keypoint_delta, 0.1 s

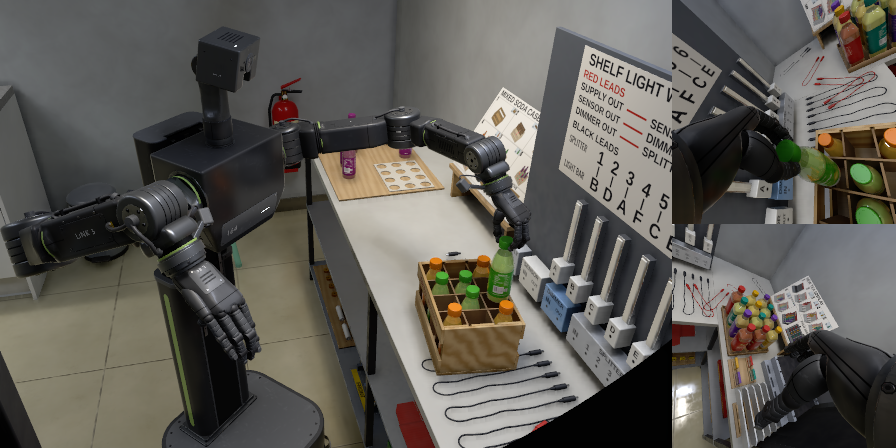R -158 554 607, 0 100 0, 82 0 -58, 81, tips 13 -10 103, 18 89 104, 3 90 105, -11 90 102, -24 88 86. L 373 707 1065, 0 100 0, -65 0 76, 24, tips 12 -19 105, 20 -55 105, 5 -56 105, -8 -35 47, -18 -35 43. Base. Camera 1806, 0 52 85, 100 1 0

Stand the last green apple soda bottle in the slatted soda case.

R500500500t500500500 L500517499510501489491501512t501485496i499508497m501506498r500501500l500501501 B500500500
